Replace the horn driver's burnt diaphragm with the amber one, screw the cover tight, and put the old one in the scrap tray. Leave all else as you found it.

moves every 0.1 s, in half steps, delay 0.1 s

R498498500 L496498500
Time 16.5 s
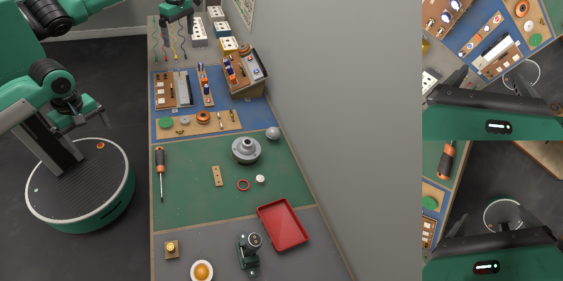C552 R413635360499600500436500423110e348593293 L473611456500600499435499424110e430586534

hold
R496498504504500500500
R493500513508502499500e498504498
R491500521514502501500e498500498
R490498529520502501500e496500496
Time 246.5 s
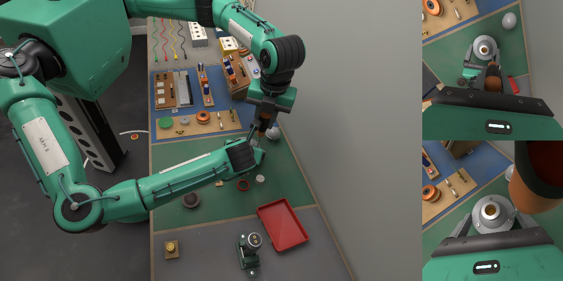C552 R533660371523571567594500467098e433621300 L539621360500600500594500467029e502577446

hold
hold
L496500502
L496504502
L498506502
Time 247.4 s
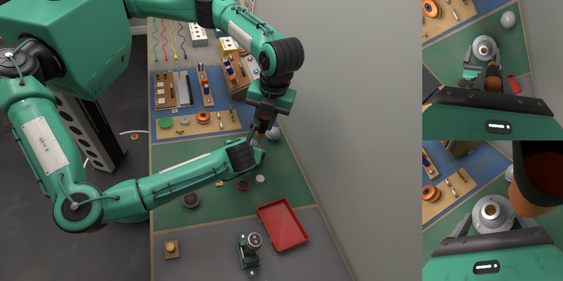C552 R533660371523571567594500467098e433621300 L539622360500600500584500446029e502578445

L498502504500622500500e497502492
L498502504500622502500
L500502504500622502500
L498502504500622500500e498504494
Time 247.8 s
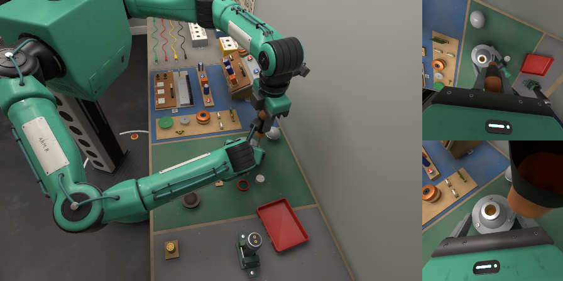C552 R533660371523571567594500467098e433621300 L539622360500600500512500401029e502578445

L498502504500622500500
L498502504500622500500
L498502502500622502500e493504490
L498502502500622502500
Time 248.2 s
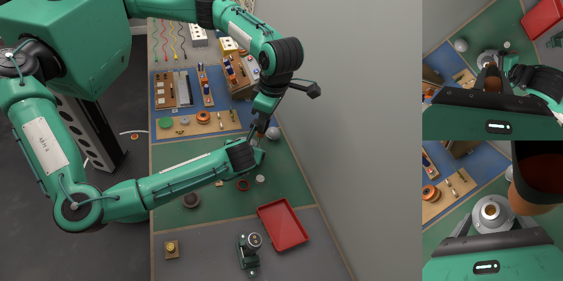C552 R533660371523571567594500467098e433621300 L539622360500600500439500421029e502579446

L498502502500622500500
L496502504500622500500
L498502504500622500500e498502494
L498502504500622502500
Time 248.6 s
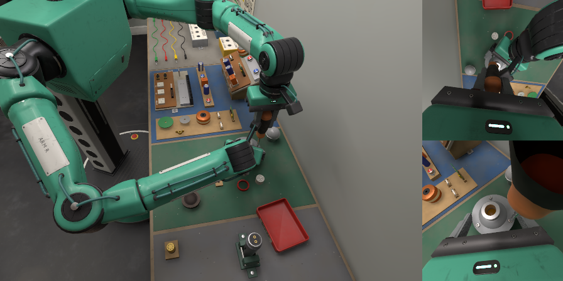C552 R533660371523571567594500467098e433621300 L539622360500600500400500509029e502579446

L498502504500622502500
L498502504500622500500e497504490
L498502504500622500500
L498502504500622500500
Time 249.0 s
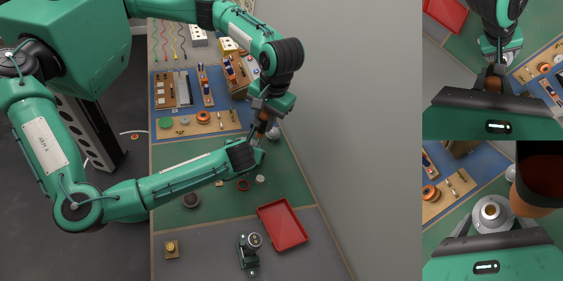C552 R533660371523571567594500467098e433621300 L539622360500600500435500576029e502579445

L498502504500622500500e497502490
L498502504500622502500
L498502504500612500500
L498496504500560500500
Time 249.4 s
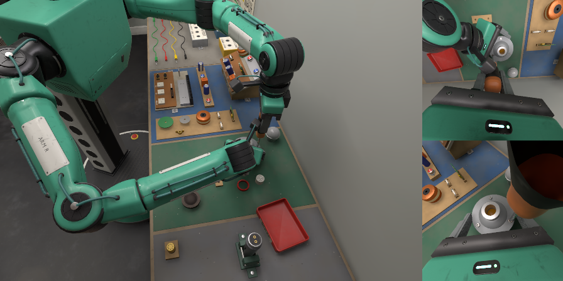C552 R533660371523571567594500467098e433621300 L539622360500600500518500598029e502579445

L498488504500496500500
L498488504500438500500e493494490
L496492504500402498500e495492490
L498496504500386498500e494496496
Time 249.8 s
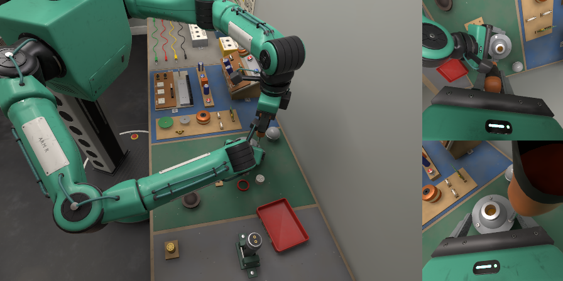C552 R533660371523571567594500467098e433621300 L539621360500600500525500597029e502579445

L498496504500382500500
L498496504500382500500
L498498504500382498500
L498498504500382498500e496498496
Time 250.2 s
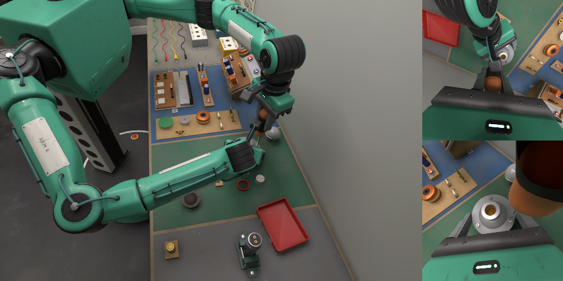C552 R533660371523571567594500467098e433621300 L539621360500600500443500582029e501578445

L498498504500382500500
L498496504500382500500
L496498502500382500500
L498498504500382498500e496498494
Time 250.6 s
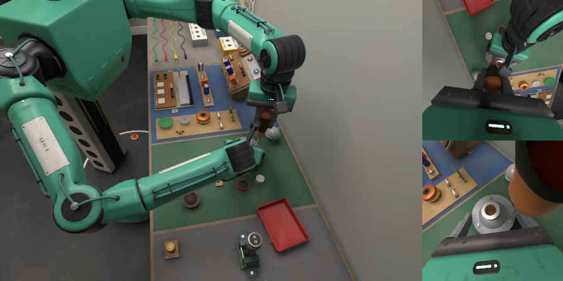C552 R533660371523571567594500467098e433621300 L539621360500600500401500510029e501578445

L498498504500382498500
L498496506500382498500
L498498504498382500500e498502494
L498498504498382500500
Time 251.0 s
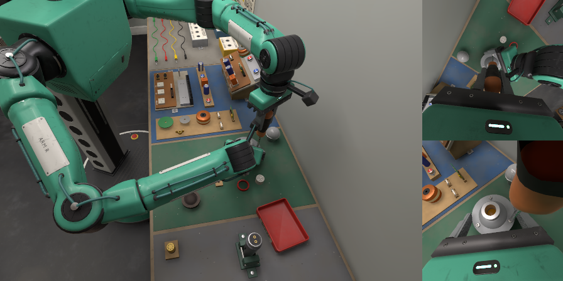C552 R533660371523571567594500467098e433621300 L539621360500600500428500431029e501578445

L498498504500382498500
L496498504500384498500e495500492
L496498502500382500500
L498496504500382500500
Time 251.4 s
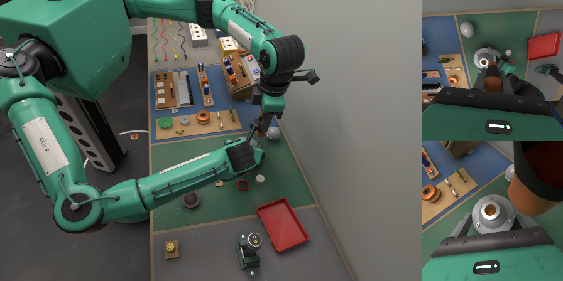C552 R533660371523571567594500467098e433621300 L539621360500600500505500400029e502578445

L498498504500382498500e496496494
L498498504500382498500
L498496504498390498500
L498498504498430500500
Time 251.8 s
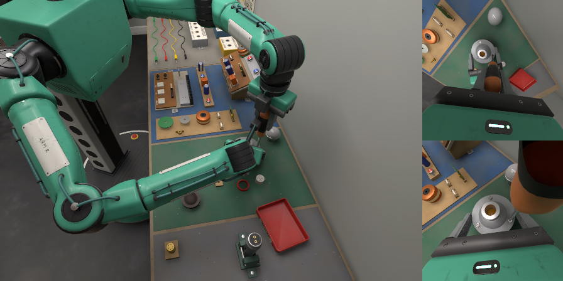C552 R533660371523571567594500467098e433621300 L539621360500600501580500440029e501577445

L498498504500474500500
hold
hold
L498500504
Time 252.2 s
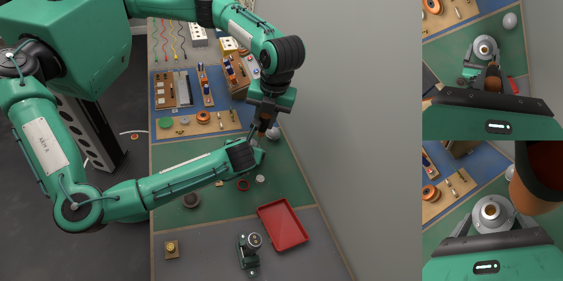C552 R533660371523571567594500467098e433621300 L539621360500600500594500467029e501577445

L498504504
L498506504500498500500
L498506504500506500500
L498504504500550500500
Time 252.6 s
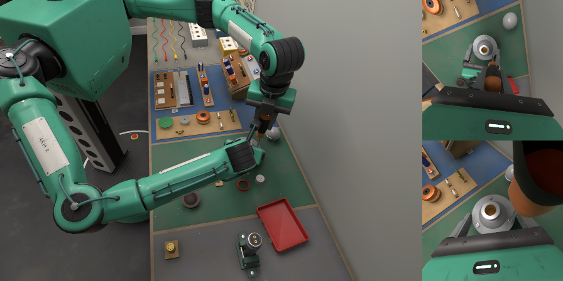C552 R533660371523571567594500467098e433621300 L539622360500600500594500467029e502578445

L498502504500594500500e496502496
L498502504500616500500
L498502504500622500500
L498502504500622500500
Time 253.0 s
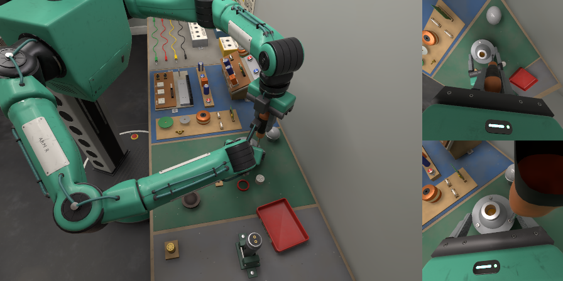C552 R533660371523571567594500467098e433621300 L539623360500600500563500422029e502578446

L500502504500622502500e495504490
L500502504500622502500
L498502502500622500500
L496502502500622500500e495504490
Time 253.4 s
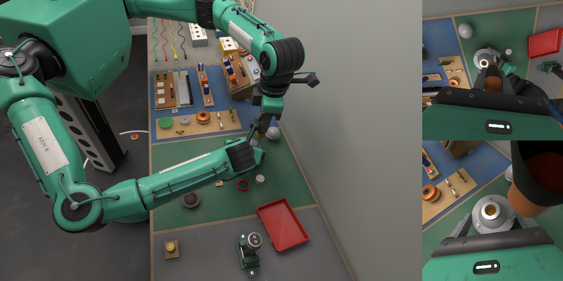C552 R533660371523571567594500467098e433621300 L539623360500600500479500402029e502578446

L498502502500622500500
L498502504500622502500
L498502504500622502500e494504494
L496502504500622500500
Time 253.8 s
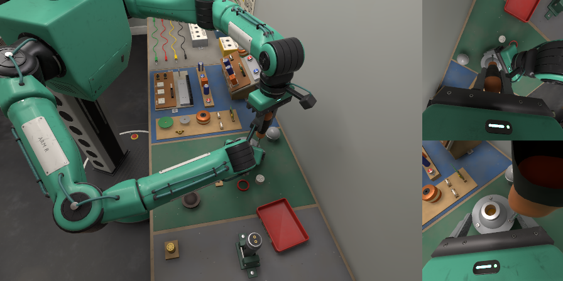C552 R533660371523571567594500467098e433621300 L539623360500600500406500465029e502579445

L496502504500622500500
L498502504500622500500e497502490
L498502504500622502500
L498502504502622502500
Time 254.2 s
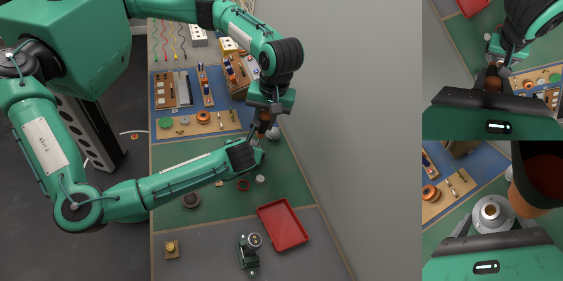C552 R533660371523571567594500467098e433621300 L539623360500600500409500540029e502579446

L496502504502622500500
L496502504500622500500e497500492
L498502506500622502500
L498502504500622502500
